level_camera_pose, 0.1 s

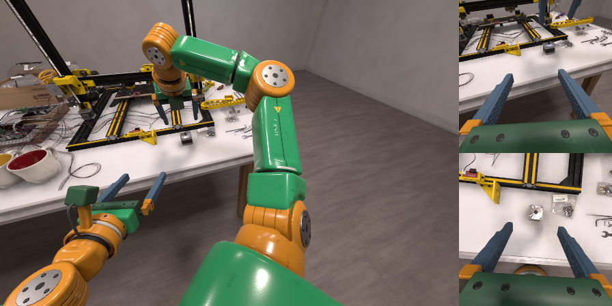R -153 253 426, -15 89 43, 95 0 32, 80. L -210 302 229, -6 30 95, 100 0 6, 80. Camera 392, 0 69 73, 100 0 0
R462563357485589543595500532080 L448576307494530595600500506080

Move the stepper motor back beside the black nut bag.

done
